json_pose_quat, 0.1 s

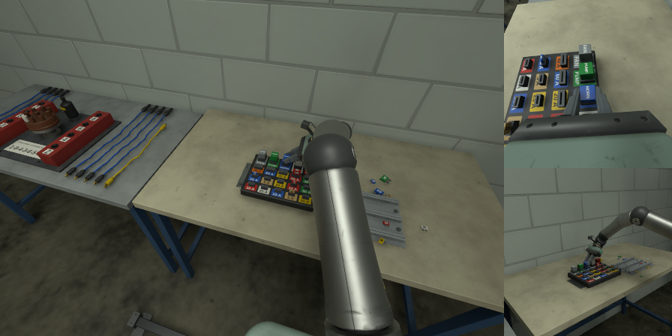R 691 227 65, 1 71 -70, 100 -1 0, 27. Base. Camera 11 173 687, 67 20 -71, 28 -96 0
{"arm": {"position": [0.691, 0.227, 0.065], "rotation": [0.270, -0.656, -0.649, -0.274], "gripper": 0.027}, "base": [0.000, 0.000, 0.000]}

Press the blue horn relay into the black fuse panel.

{"arm": {"position": [0.691, 0.227, 0.066], "rotation": [0.271, -0.656, -0.649, -0.274], "gripper": 0.037}}
